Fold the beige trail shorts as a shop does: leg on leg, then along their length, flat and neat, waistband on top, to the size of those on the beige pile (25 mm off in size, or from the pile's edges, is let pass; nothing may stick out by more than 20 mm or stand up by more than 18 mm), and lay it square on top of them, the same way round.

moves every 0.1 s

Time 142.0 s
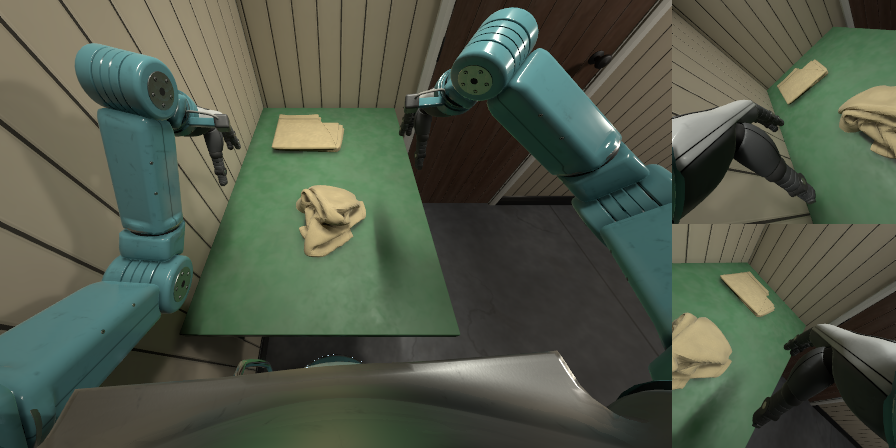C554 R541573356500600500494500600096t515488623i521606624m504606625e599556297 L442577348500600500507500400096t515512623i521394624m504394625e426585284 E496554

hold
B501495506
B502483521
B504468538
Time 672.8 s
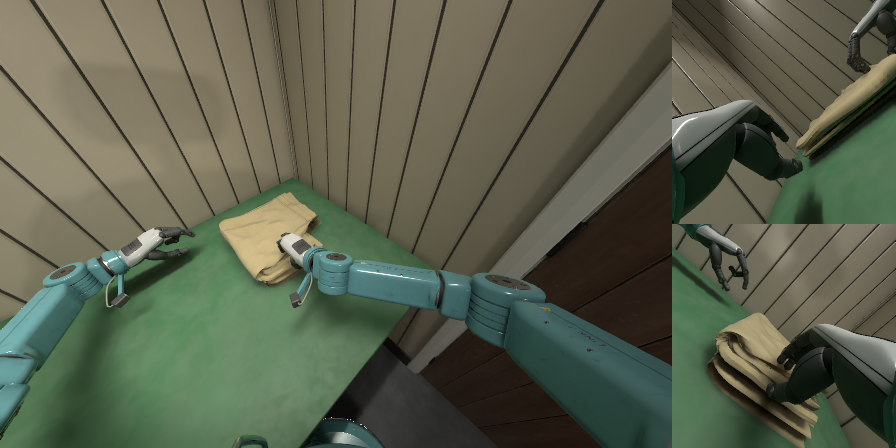C545 R467624344470588536445453569033t515523624i521572625m504572625e564584289 L393621354543567561455574450021t515478625i515429625m506456574e386587253 E500545

R500503500
Rt501496500
hold
R500502501t501495500
hold
R500502500t501495501
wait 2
Rt501495501
R500502501
R501502501t501494501
R502503502
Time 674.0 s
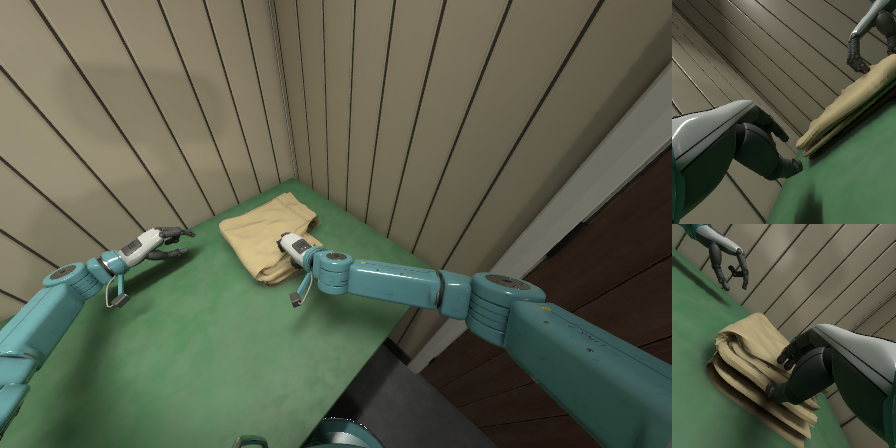C545 R467624345470588536445453569034t516522624i521572625m504572625e564584289 L393621354543567561455574450021t515478625i515429625m506456574e387587253 E500545

R502503502
R502502502
R502502502t499494501
R502502502
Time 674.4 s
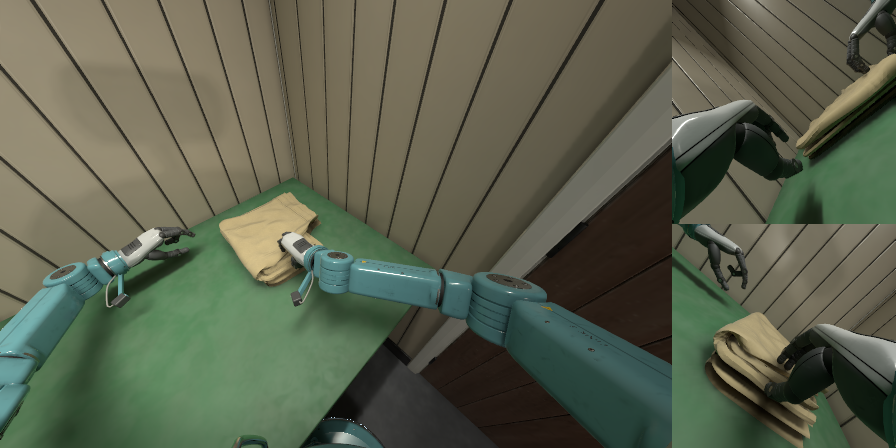C545 R468624345470588536445453569035t517522625i521572625m504572625e565584289 L393621354543567561455574450021t515478625i515429625m506456574e387587253 E500545

R503503503t497495500
R503503503
R504502503t496495500
R503502503t495495500
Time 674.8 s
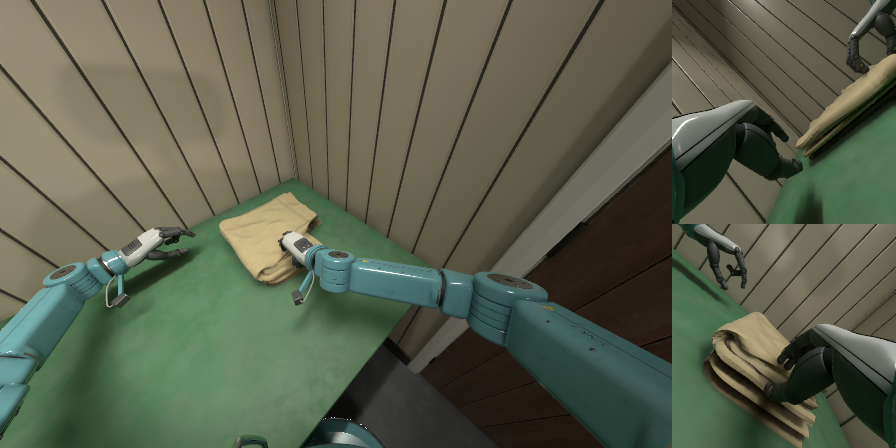C545 R468624346470588536445453569035t517521624i521572625m504572625e565584289 L393621354543567561455574450021t515478625i515429625m506456574e387587253 E500545

R503502503
R503502503t495496500
R503503503
R503503503
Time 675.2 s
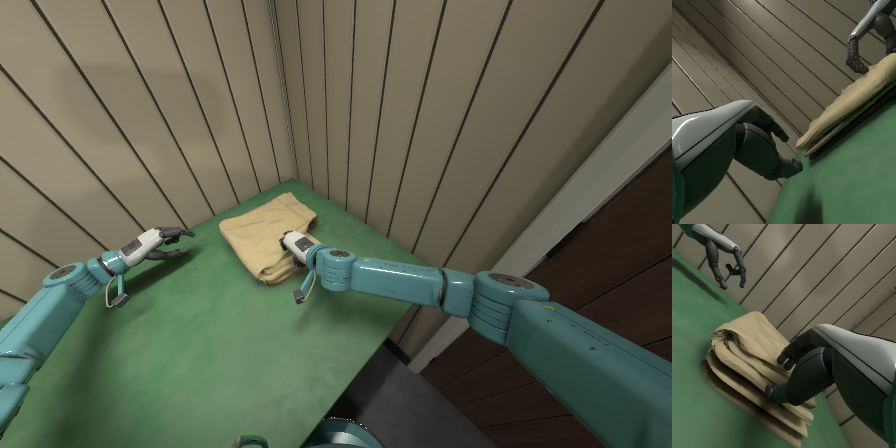C545 R469624346470588536445453569036t516521624i521572625m504572625e566584289 L393621354543567561455574450021t515478625i515429625m506456574e387587253 E500545

R503502503t495497501
R503502503
hold
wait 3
R503503503t496497500
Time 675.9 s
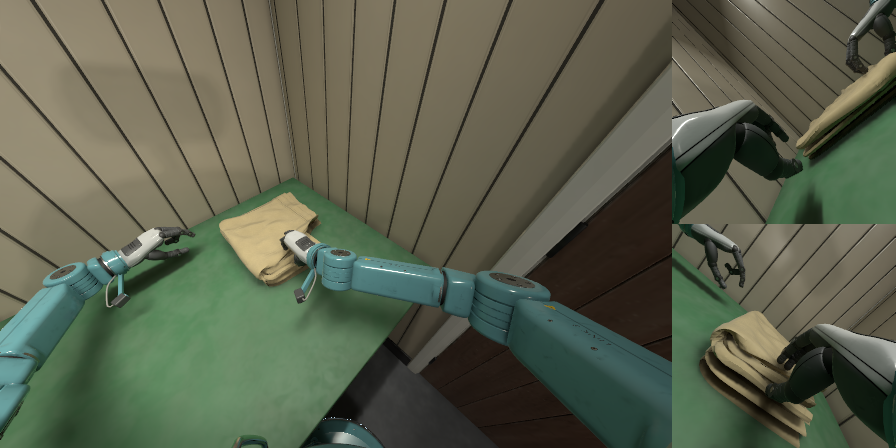C545 R469624347470588536445453569035t515521625i521572625m504572625e566583289 L393621354543567561455574450021t515478625i515429625m506456574e387587253 E500545

R503503504
R503503504t496497499
R503503504
hold
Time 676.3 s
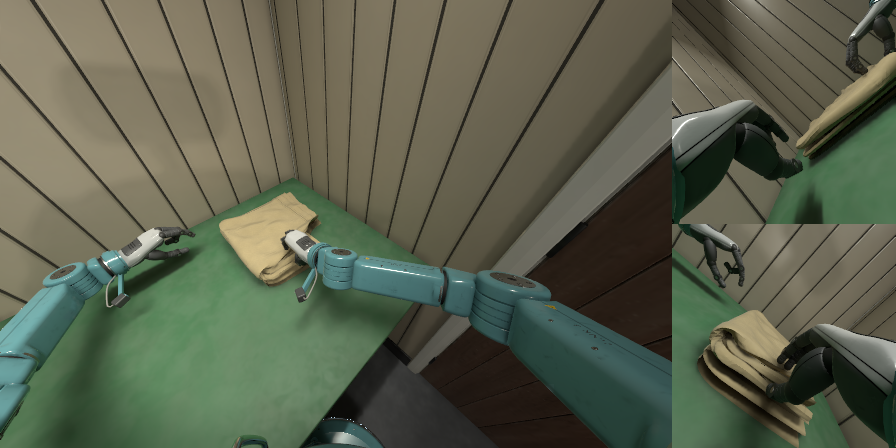C545 R469624347470588536445453569035t515522624i521572625m504572625e566583289 L393621354543567561455574450021t515478625i515429625m506456574e387587253 E500545

R503502503t497496500
R503502503
R503502504
hold
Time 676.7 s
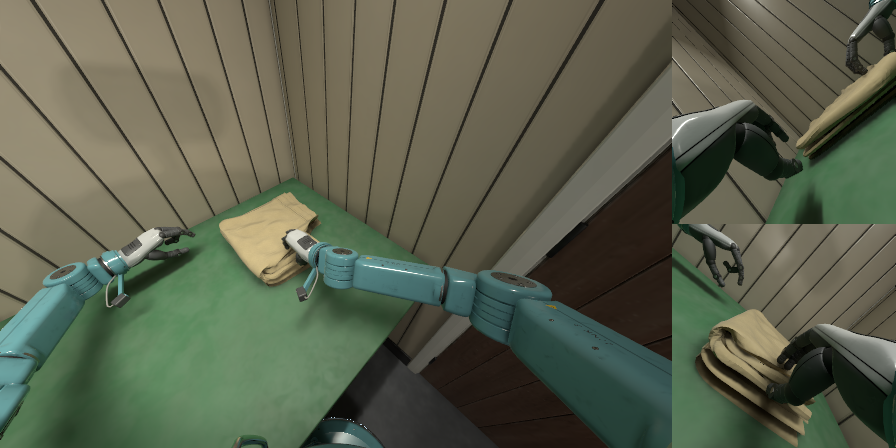C545 R470624348470588536445453569035t515522624i521572625m504572625e566583290 L393621354543567561455574450021t515478625i515429625m506456574e387587253 E500545

R503502504
Rt497496501
R503502504
R503502504
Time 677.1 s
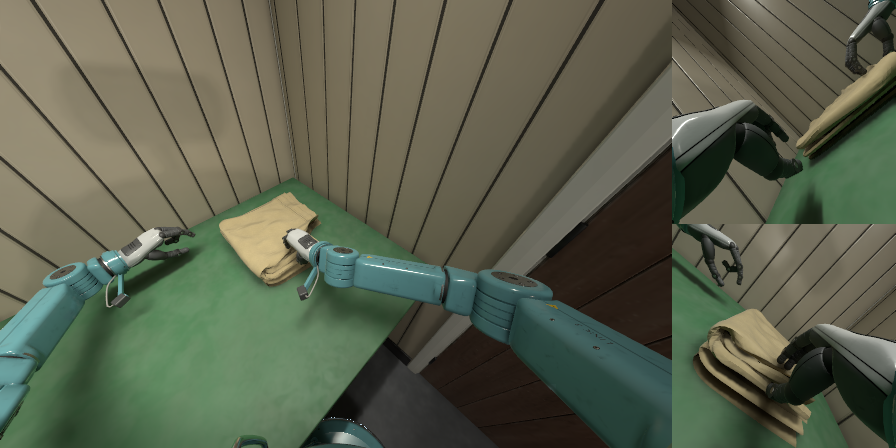C545 R470624348470588536445453569035t515522624i521572625m504572625e566583290 L393621354543567561455574450021t515478625i515429625m506456574e387587253 E500545

hold
R503503503
Rt497496500
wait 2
R501500501
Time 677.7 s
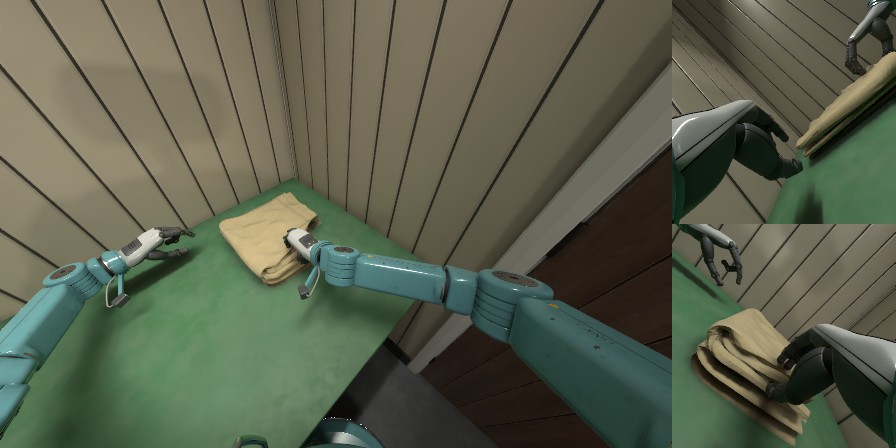C545 R471624349470588536445453569035t515522624i521572625m504572625e567583290 L393621354543567561455574450021t515478625i515429625m506456574e387587253 E500545

R501499502
R501498502
R501497501
R500496500
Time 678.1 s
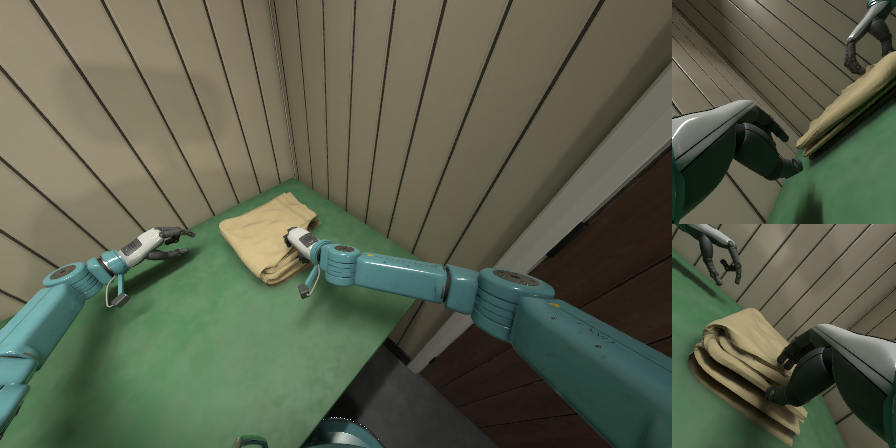C545 R471623349470588536445453569038t513518624i521572625m504572625e567582290 L393621354543567561455574450021t515478625i515429625m506456574e387587253 E500545

R499495500t501501500
R499495500t502503500
R500495499
R501495498501501500500t502503500
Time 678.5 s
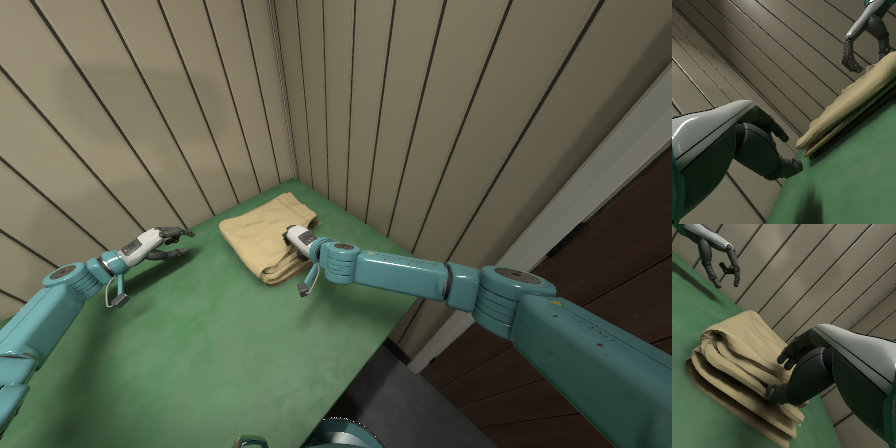C545 R471621349470588536445453569036t514520624i521572625m504572625e567582290 L393621354543567561455574450021t515478625i515429625m506456574e387587253 E500545

R503495498503501501500
R504495496503501502500
R506495494503501502500
R507495493503501502500
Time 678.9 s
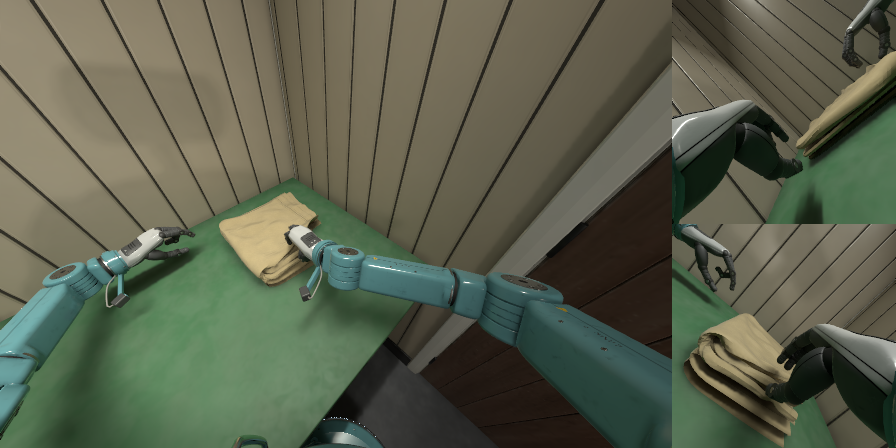C545 R473619347469586541447449568035t515522624i521572625m504572625e570584288 L393621354543567561455574450021t515478625i515429625m506456574e387587253 E500545

R508496492503502502500
R509496492503502502500
R509498492503501502500
R509499493504501502500
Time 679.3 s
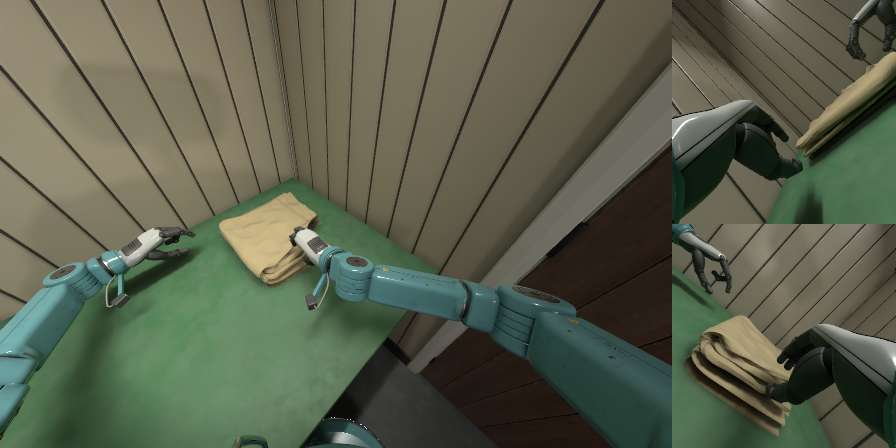C545 R476617344467583545450444566035t515522624i521572625m504572625e574587285 L393621354543567561455574450021t515478625i515429625m506456574e387587253 E500545

R509500492504502503500
R510501493504502503500e510509488
R511501493505502503500e510508488
R512502494505502503500
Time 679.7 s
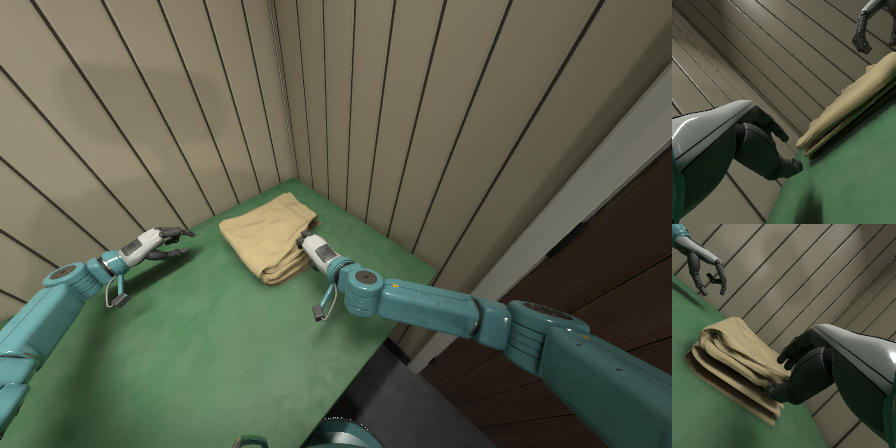C545 R481618341465578552455438564035t515522624i521572625m504572625e578591280 L393621354543567561455574450021t515478625i515429625m506456574e387587253 E500545

R512502494505502503500
R514502494504502503500
R515502494504502503500
R515503495505502503500
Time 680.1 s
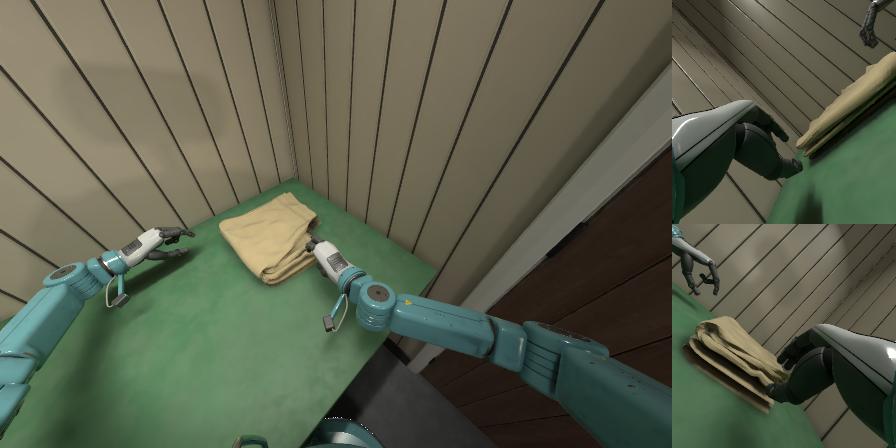C545 R487618339463573558460432561035t515522624i521572625m504572625e583595273 L393621354543567561455574450021t515478625i515429625m506456574e387587253 E500545

R515503495505502503500
R517504494504502503500
R518504494504502503500e513505484
R518506495505502503500e512505484
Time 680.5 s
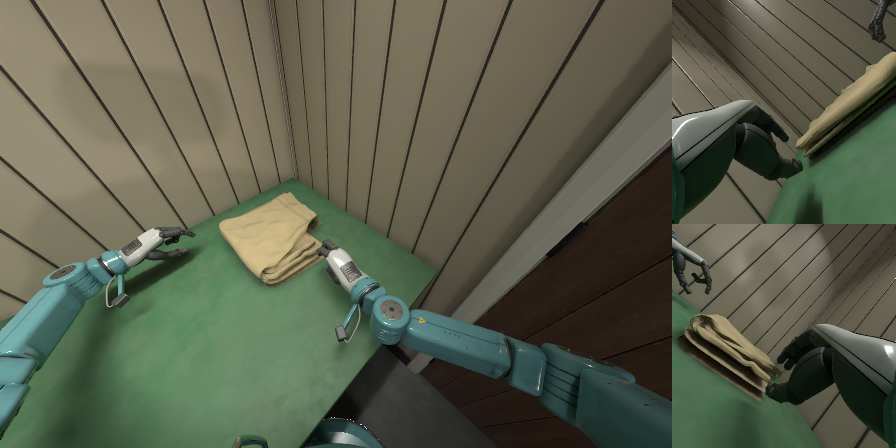C545 R494619336462567563464426557035t515522624i521572625m504572625e588598265 L393621354543567561455574450021t515478625i515429625m506456574e387587253 E500545

R517506496505502503500
R511504497
hold
hold
hold
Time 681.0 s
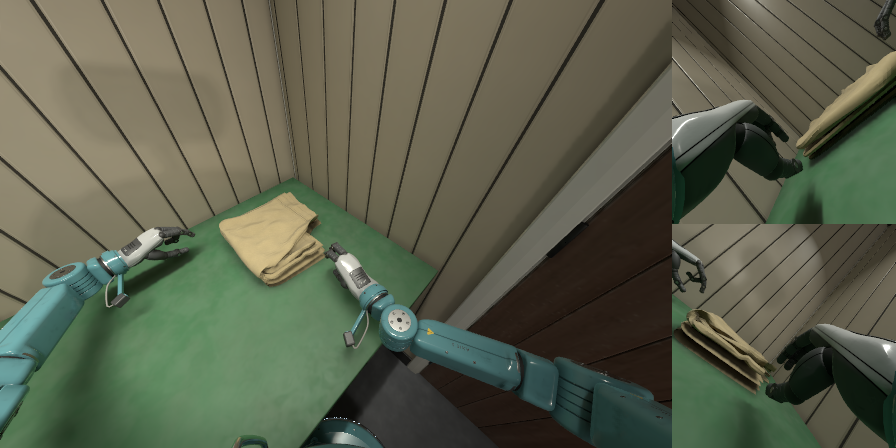C545 R498621335462564566467423555035t515522624i521572625m504572625e591599261 L393621354543567561455574450021t515478625i515429625m506456574e386587253 E500545

hold
hold
hold
R500500501
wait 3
R497496504497500498500t500506500i500495500m500494500
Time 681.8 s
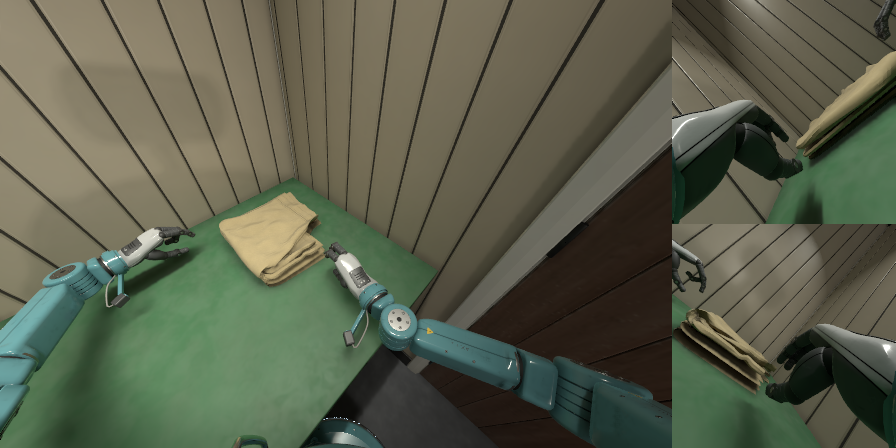C545 R498621336462565566466424555035t515522624i521572625m504572625e591599261 L393621354543567561455574450021t515478625i515429625m506456574e386587253 E500545

R493493509493500496500t500511500i500489500m500488500
R491492511491499494500t500512500i500488500m500488500
R491493511491499494500t500506500i500493500m500495500
R491493511491499495500t501509498i500495499m500497499
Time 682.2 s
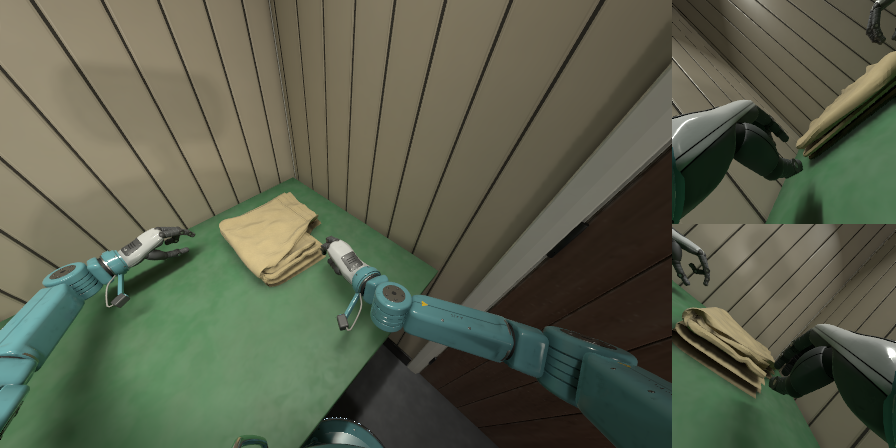C545 R494618340467575557460434564013t515533625i521560625m504561626e589594270 L393621354543567561455574450021t515478625i515429625m506456574e386587253 E500545

R490494511491499495500t500501500i500498500m500497500
R490494511491499494500t500502499m500498499
R490495511491499494500t501510496i499492497m500495498
R491496512491499495500t499500500i500498500m500499500
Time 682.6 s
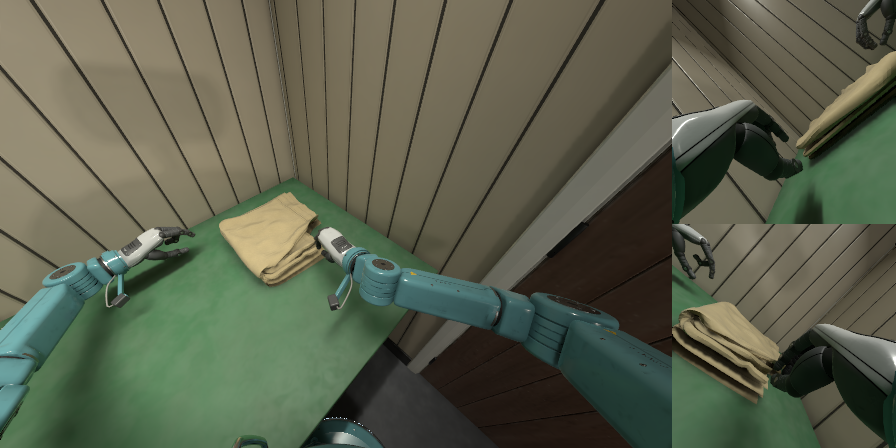C545 R490616345473584546455446571001t516540622i521555624m504557624e585587281 L393621354543567561455574450021t515478625i515429625m506456574e386587253 E500545

R491497512491500495500t500503499i500497499m500499500
R490497512491500495500t501508497i500495498m500497499
R489498512492499495500t502518493i499488495m501494497
R489499514492499494500t501514495i499491497
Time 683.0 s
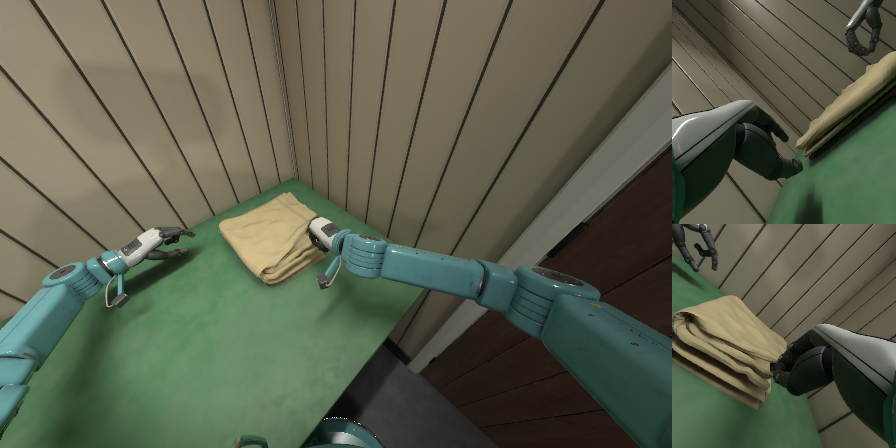C545 R486615349479591535450459577000t515545621i521553623m504553623e579580289 L393621354543567561455574450021t515478625i515429625m506456574e386587253 E500545

R488500515492499494500t501507498i500494498m500498500e480479518
R487501516492499495500t500491503i501505501m499504502
R486501516492499495500t500494502i501503501m499503502
R486501516492499495500t500492503i500504502m500504502
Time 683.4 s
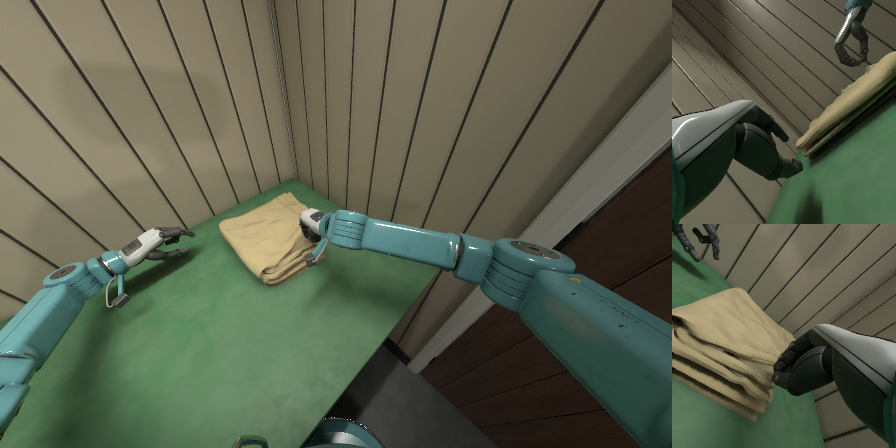C545 R481616356486596523447473580001t515539623i522556625m504555624e569572296 L393621354543567561455574450021t515478625i515429625m506456574e387587253 E500545

R488502515492499495500
R491503511493499495500t500498501
R493503508493499495500i500499499
R496504504i500499499
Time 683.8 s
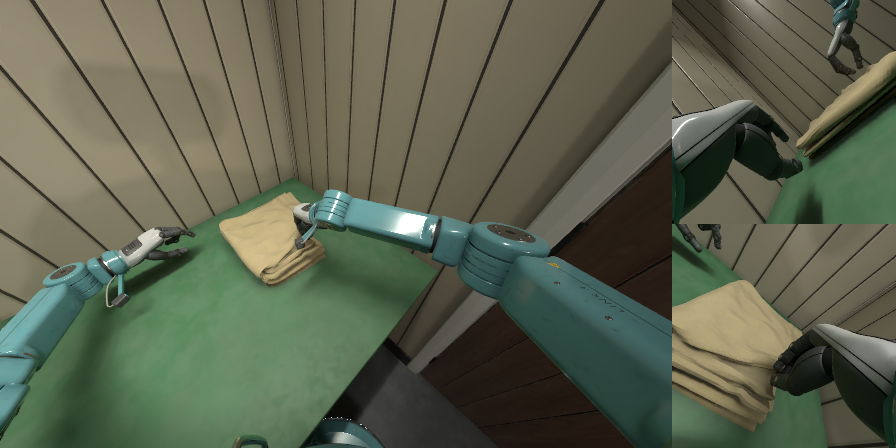C545 R477617360493599512444486582005t515536624i521557625m504557625e559566299 L393621354543567561455574450021t515478625i515429625m506456574e387587253 E500545

R499505502
R500507500500500500500
R500508500
R500509500
